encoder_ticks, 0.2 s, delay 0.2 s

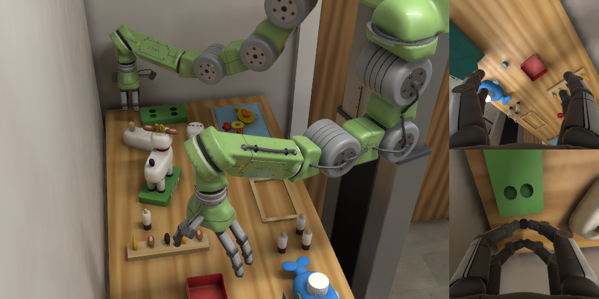R joints 51 26 23 50 138 121 19, 418 -613 56, 1 -1 -100, 36 93 -1, 9, tips 19 -13 146, 18 12 146, -18 5 144, -18 -6 143. L joints 6 -8 95 30 109 161 -135, 514 240 251, -1 1 -100, 53 -85 -1, 126, tips 18 74 147, 18 -74 147, -18 -74 147, -18 74 147. Torso joints 749. Base. Camera 832 943 1115, -35 -71 -62, -90 44 0
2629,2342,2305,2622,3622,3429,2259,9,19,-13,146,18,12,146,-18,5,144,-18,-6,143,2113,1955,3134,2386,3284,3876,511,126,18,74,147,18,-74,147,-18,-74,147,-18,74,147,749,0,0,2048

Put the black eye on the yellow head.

2678,2050,2498,2843,3472,3654,2256,0,19,0,141,18,-5,138,-18,-6,138,-18,6,138,2112,1957,3133,2386,3284,3875,512,126,18,74,147,18,-74,147,-18,-74,147,-18,74,147,749,0,0,2048
